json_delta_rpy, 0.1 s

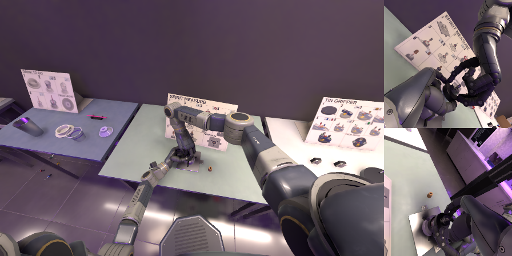R 465 -47 122, 0 1 -100, -93 -37 0, 36, tips 15 21 125, 23 71 125, 6 72 125, -10 40 66, -22 39 60. L 464 -45 96, -1 -100 0, -100 1 0, 27, tips 15 -18 124, 16 -75 126, 7 -45 62, -10 -43 56, -22 -42 50. Base. Head -9 50. Camera 110 -10 730, 64 -10 -76, -15 -99 0

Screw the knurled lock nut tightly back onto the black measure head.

{"right": {"rotation": {"roll": 0.1, "pitch": -0.2, "yaw": 0.7}}, "left": {"grip": 0.13}}
